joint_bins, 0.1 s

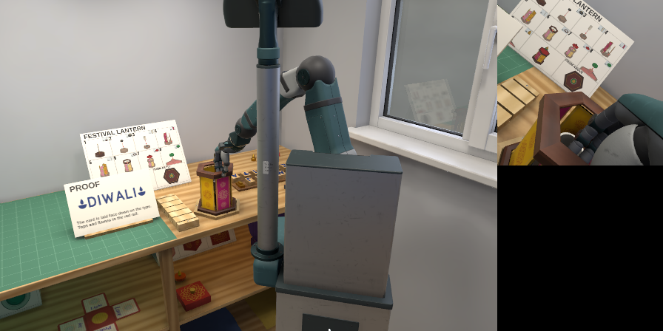R joints -53 12 119 8 10, 363 435 176, -3 12 -99, 70 71 7, 19, tips 15 29 124, 21 64 125, 4 64 126. Torso joints 568. Base. Camera -910 1 729, 90 23 -37, 24 -97 -1

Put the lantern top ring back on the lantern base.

128 129 128 127 128 13 128 128 128 128 128 128 128 128 128 128 128 128 128
